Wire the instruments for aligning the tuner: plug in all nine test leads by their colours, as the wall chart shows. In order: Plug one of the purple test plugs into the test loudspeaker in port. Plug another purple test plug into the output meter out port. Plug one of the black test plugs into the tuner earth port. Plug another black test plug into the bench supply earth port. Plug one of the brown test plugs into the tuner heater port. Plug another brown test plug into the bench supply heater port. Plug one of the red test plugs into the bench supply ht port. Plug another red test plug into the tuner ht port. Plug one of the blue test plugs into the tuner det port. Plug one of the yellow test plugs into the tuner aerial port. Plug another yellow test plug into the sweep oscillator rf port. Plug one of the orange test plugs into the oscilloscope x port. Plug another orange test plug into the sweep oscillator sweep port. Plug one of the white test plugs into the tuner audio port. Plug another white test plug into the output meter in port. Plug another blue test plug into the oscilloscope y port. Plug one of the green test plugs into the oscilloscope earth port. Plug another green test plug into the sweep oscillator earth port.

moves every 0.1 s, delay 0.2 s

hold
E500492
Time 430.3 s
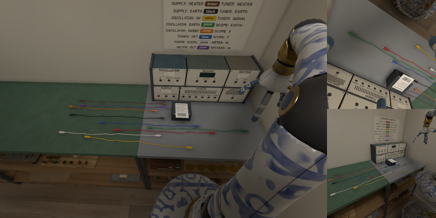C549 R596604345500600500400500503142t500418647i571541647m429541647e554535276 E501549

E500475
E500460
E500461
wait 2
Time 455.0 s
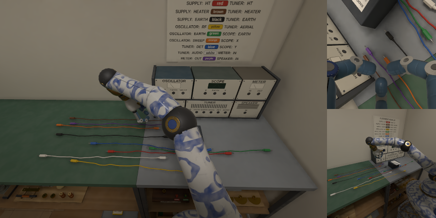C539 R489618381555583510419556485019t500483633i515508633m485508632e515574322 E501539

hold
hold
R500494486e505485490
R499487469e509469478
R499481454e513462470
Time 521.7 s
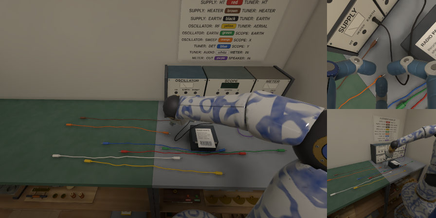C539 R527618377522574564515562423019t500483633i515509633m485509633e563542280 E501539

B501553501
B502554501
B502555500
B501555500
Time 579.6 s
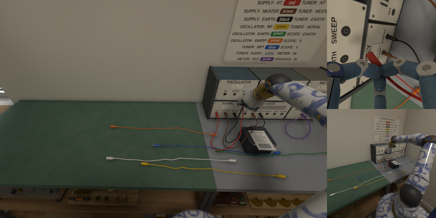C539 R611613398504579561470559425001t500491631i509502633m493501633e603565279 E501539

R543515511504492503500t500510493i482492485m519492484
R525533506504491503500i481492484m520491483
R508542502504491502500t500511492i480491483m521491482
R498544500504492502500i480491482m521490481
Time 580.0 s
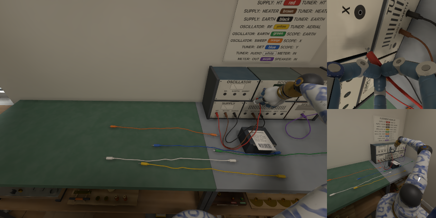C539 R629619402491577564477561424001t500491631i509502633m493501634e613582285 E501539

R493544498503493502500t500512491i479491481m522490480
R493543498503493502500m523490479
R494537498502494502500t500513490i478490479m523489478
R495529498502496502500
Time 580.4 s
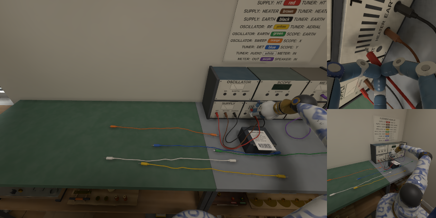C539 R627638402481573566484564425001t500491631i509502633m493501634e620594282 E501539

R497517499501498501500
hold
hold
hold
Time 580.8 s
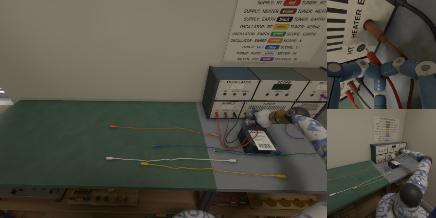C539 R626646401478572566486565425001t500491631i509502633m493501634e622600281 E501539

R499500499503500501500
R498500499506501501500
R499499499507501501500
R499499499507501501500
hold
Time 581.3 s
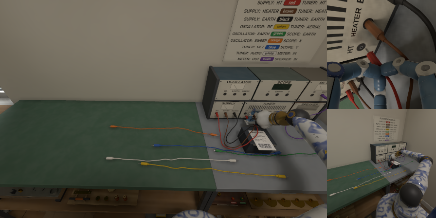C539 R625646401478568570485569429001t500491631i509502633m493501634e623601277 E501539

R500500501
R499500504
R500500506
R500500507
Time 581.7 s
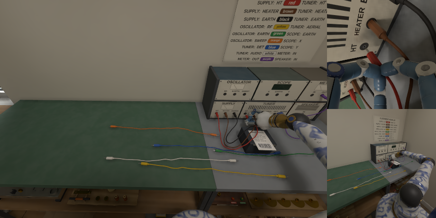C539 R625646402478564573484572432001t500491631i509502633m493501634e623602276 E501539

R500500508
R500500509m524489478
R500501510t500513490
R500501511
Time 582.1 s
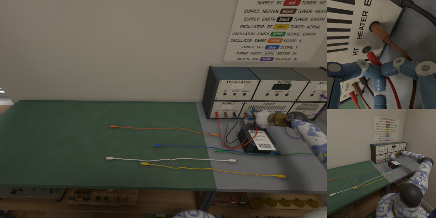C539 R625646404478564573484572432001t500491631i509502633m493502634e623603280 E501539

R499500512i477489479
R499500511
hold
R499501504m524487477
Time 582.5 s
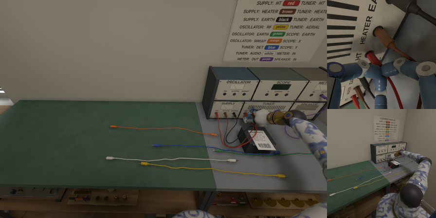C539 R626646407478565573484571432000t500493631i509503633m493503634e622604282 E501539

R499501500t500512490
R499501500
hold
hold
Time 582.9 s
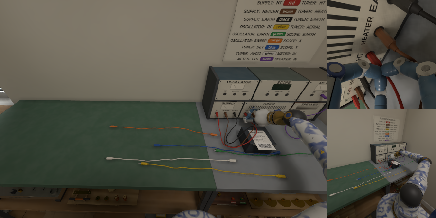C539 R626646406478564573484572432000t500492631i508503634m493502634e622603281 E501539

R500500500
hold
Ri477489478
hold
Rt500512490i478490479m523489478
R499501501t500506495i487495488m514494487
Rt500496500i499502496m500502496
Rt500491502i506506499m493506499
Rt500491502i507507499m491507499
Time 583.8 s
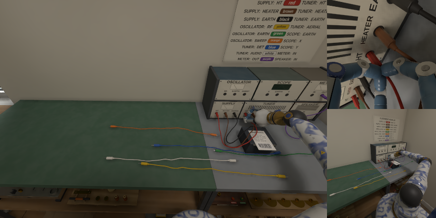C539 R625646406478564573484572432001t500491631i509503633m493502633e622603281 E501539

Ri508507501m491508501
Ri506506501m496503500
hold
Ri503505502m501499500
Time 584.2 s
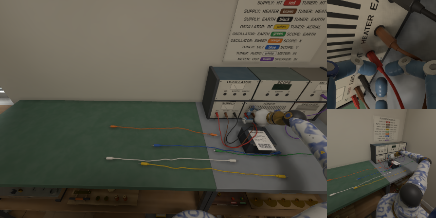C539 R625646406478564573484572432019t500483633i515507631m484510632e622603281 E501539

hold
R501496497i503504502m500499500
R500487493
R500476488t500495500i507505501m496502500
R499467483t500493500m494504500
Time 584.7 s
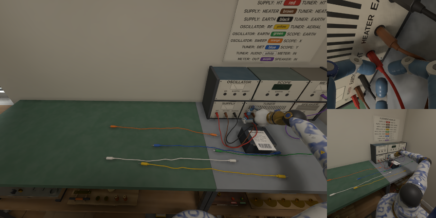C539 R625644406478564573484572432021t500482633i517511633m485509632e622602279 E501539

R499464478t500496500i502500499m496503500
R498467474500500499500t500493500i503501499m493504500
R497472470501501497500t500497500i501499499m497502500
R496479465501501496500t500492500i506502500m493504500
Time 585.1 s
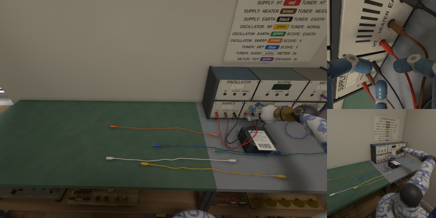C539 R625631397479564574484572433032t500477633i522514633m480512632e622593270 E501539

R495486461501501495500t500498500i502500500m498501500
R494491460501502495500t500494502i506503503m494504503
R494495459500502495500t500498500i502501500m498501500
R494496459500501494500t500495504i506504506m494504506
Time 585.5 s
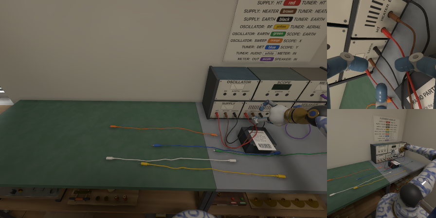C539 R624622382485564575488574434043t500470633i526514633m474515633e619585252 E501539

R494495459501501494500t500497503i504503504m496502504
R494495459501502494500t500493508i507505509m493504509
R494497460501502494500t500497503i502501502m498501502
R494501462500501495500t500493507i505503507m495503507
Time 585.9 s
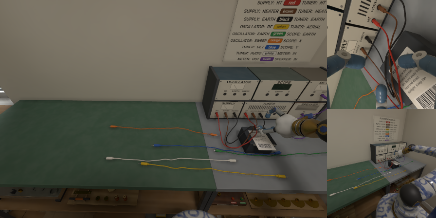C539 R621620364494564577492576436056t500465637i532518638m469518638e612578233 E501539

R495507465500501496500t500497502i501500501m499500501e481497466
R496514471501501496500t500493505i505503505m494503505
R497521478t500490503i508505503m491505503
R499527486500500499500t500486503i512507503m488507503
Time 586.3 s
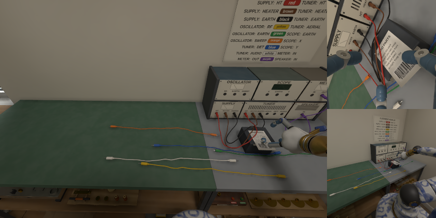C539 R619622348501563578496578437067t500459643i536521644m464521644e604576218 E501539

R500529492
R499529494
R500527495
R500523497
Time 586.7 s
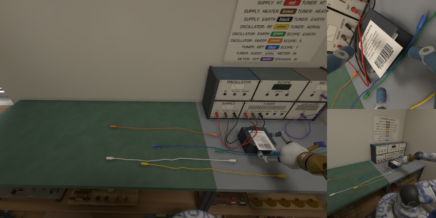C539 R619633342503562578498578438093t500445647i547527647m453527647e603579215 E501539

R500517499
hold
R500502500
hold
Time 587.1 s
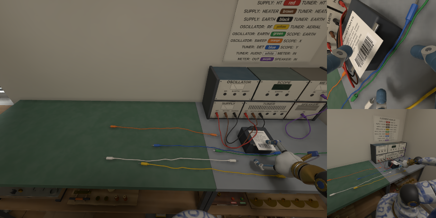C539 R618642341503562578498578438095t500445647i548528647m452527647e604579216 E501539

hold
hold
R500499511
R501499522
R501499527
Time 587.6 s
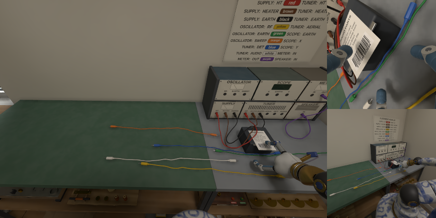C539 R618642342503563578498578437095t500445647i548528647m452527647e605578218 E501539

R501498526
R501498522
R501499516
R501499512
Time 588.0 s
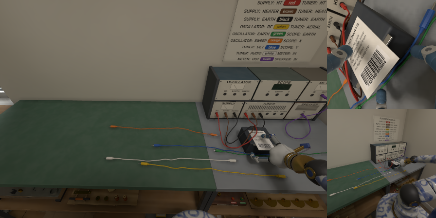C539 R619642353502563578498578437095t500445647i548528647m452527647e608574230 E501539

R500500513
R501502516i500496500
R501503519m500495501
R501502520i499493501m502493501
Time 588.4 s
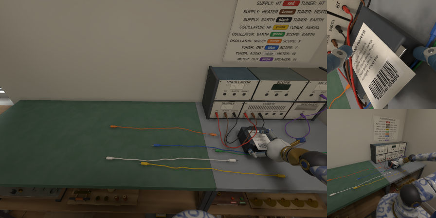C539 R619642358503564577498577436100t500445647i549533646m451533646e609573235 E501539

R501501519i498492501
R501500516i498492501m502492501
R500500516i499491501m502491501
R500500516i498490501m502490501
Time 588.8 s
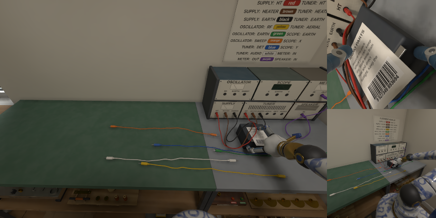C539 R619642363502564577497577436100t500445647i549532646m451532646e610572241 E501539

R501500514i498490501m502490501
R501499510i497493501m503493501
Rt500506500i491492500m510492500
Rt500512499i484489499m517488499
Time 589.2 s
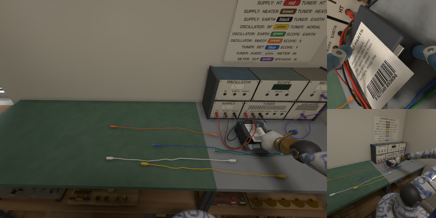C539 R620642368502564577497577436098t500444647i549530647m450530647e611571245 E501539

Rt500514499i480486498m521486498
R500499502t500511498i480486497m521486497
R500499494t500489500i504499500m497499500
R499498485t500486501i509501500m492500500
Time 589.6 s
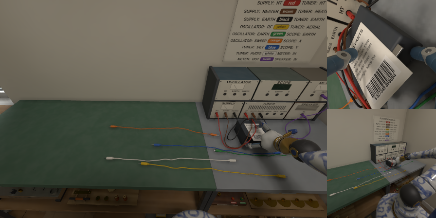C539 R620642368503564577497577436081t500457646i543528647m456528646e610571245 E501539

R499499477i513505501m487504501
R499498475t500501500i501501500m499500500
R499492477t500502500i498499500m502500500e494505472
R499485479t500502500i498499500e494506473
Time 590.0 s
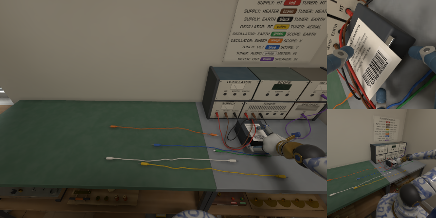C539 R619642360503563578498578437095t500445647i548527647m452527647e609572235 E501539

R499479484t500505500i496498500m505498500e496509476
R500475489i493496500m507496500
R500476492i496498500m504497500
R500479493t500505500i496498500m504497500
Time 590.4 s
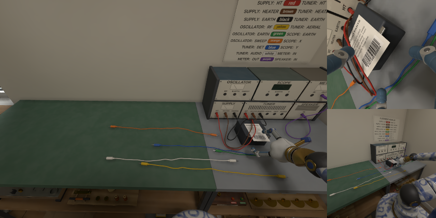C539 R619634352503563578498578437086t500450647i545526647m456526647e606574225 E501539

R500488496t500505499i496498499m504498499
R500496499t500506499i491495499m509495499
Rt500501500i499499500m502499500
Rt500500499i500500499m500500499
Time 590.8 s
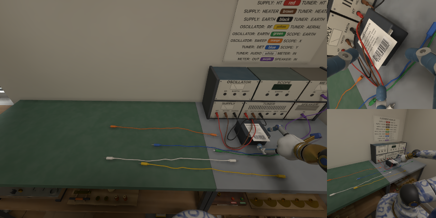C539 R619627350503563578498578437073t500456646i539523646m461522646e605575222 E501539

Rt500499500m498501500
hold
hold
R500501500
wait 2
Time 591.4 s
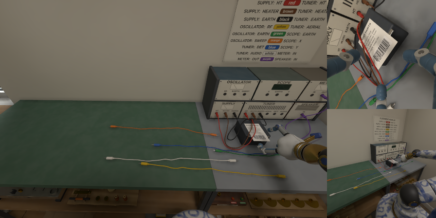C539 R619627350503563578498578437071t500457646i538522645m463521646e605575222 E501539

hold
B500497500
B500488500
B500476500
B501467500
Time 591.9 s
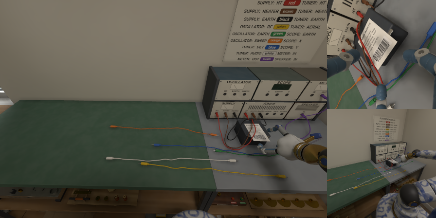C539 R619627350503563578498578437071t500457646i538522645m463521646e607575222 E501539

B501465500
R500500501 B500469500
B500478500
B500490500
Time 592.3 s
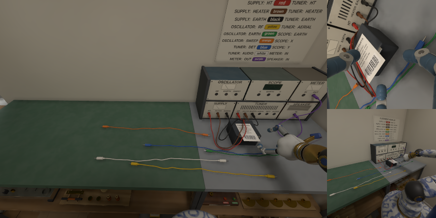C539 R619628350503563578498578437071t500457646i538522645m463521646e606575221 E501539

hold
hold
hold
R513506501t500503497i497498497m502499497
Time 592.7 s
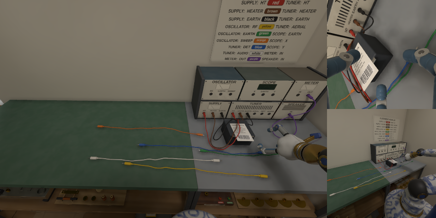C539 R619627350503563578498578437071t500457646i538522645m463521646e605575222 E501539

R526512501t500507492i493496491m506496491
R534516502499500500500t500511488i489494488m510494487
R535517502497500500500t500511490i490494491m509495490
R530518502490499500500t500509494i491495495m509495495
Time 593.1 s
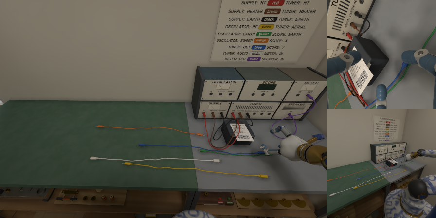C539 R626631350502563578498578437059t500462641i532519640m468518640e610583223 E501539

R523517502484499499500i498499498m503499498
R514513503481499499500i496498499m505497499
R507509503481499499500t500502500m503498500
R504507503482498499500t500494502i497498499m503498499
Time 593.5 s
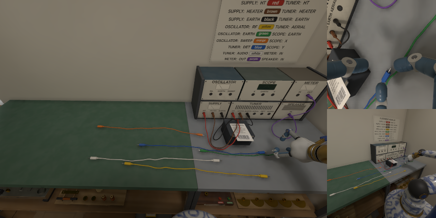C539 R638639351501575566499566425039t500473633i524514632m476514633e616584233 E501539

R502507503482498499500t500504497i490494495m510494495
R503508503481499499500t500503498i498499499m502499499
R503508503481499499500t500509496i494497497m506497497
R503508503482498499500t500501501i504502503m496503503
